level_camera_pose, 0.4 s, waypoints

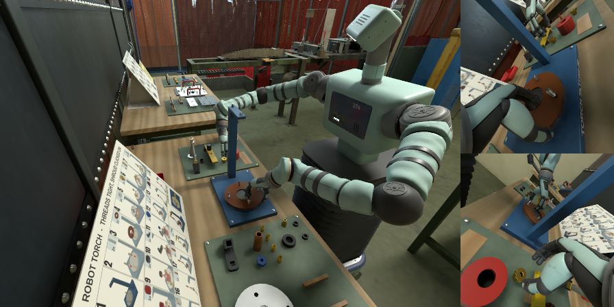R -21 558 872, 0 100 0, -1 0 -100, 37, tips 13 14 104, 20 64 105, 5 64 105. L 109 590 597, -2 100 -1, 91 2 -42, 43, tips 12 -11 104, 21 -67 106, 5 -67 105. Base. Camera 624, 1 55 84, 100 -1 0
R495639468500600500499500400037t500500500i500500500m500500500 L527648399498600499591502458043t500500500i500500500m500500500 B500500500

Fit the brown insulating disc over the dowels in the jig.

Rt500501500i500499500 L527646399497600499590503457055t500505500i500493500m500493500
